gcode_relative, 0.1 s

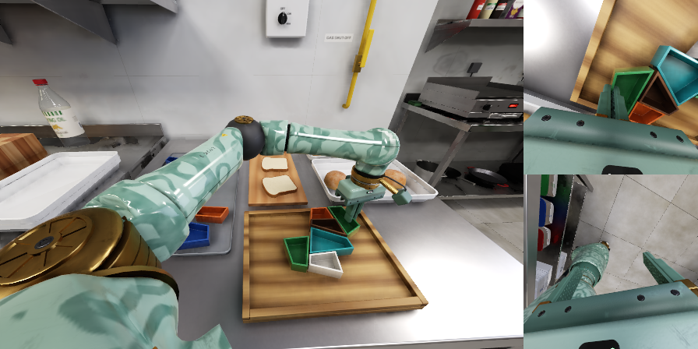R 348 -329 1087, 0 0 -100, -1 -100 0, 110. L 583 187 917, -1 0 -100, -92 39 1, 3. Base. Head 50 34. Camera 161 68 1302, 53 64 -56, 77 -64 0

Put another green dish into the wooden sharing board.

T2 G91 G1 X0.1 Y0.1 Z-1.3 A0.0 B0.0 C0.0 S0.2
